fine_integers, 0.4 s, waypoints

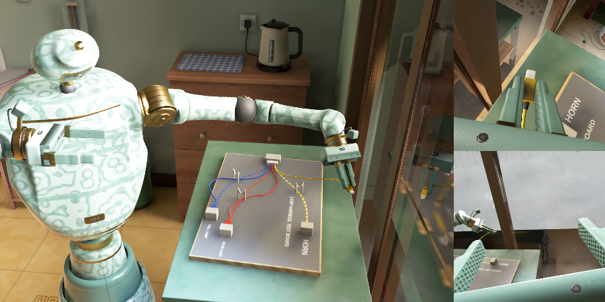R 429 5 553, 35 93 -7, 93 -35 10, 110. L 385 733 211, 75 -13 -65, -17 -98 -1, 14. Base. Camera 1304 -92 1043, -78 35 -52, 42 91 0
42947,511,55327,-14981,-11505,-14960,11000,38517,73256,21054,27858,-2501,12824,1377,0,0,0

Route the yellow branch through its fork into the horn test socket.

42948,506,55321,-14980,-11505,-14959,11000,39921,72375,13958,27855,-2511,12824,0,20,-10,-6
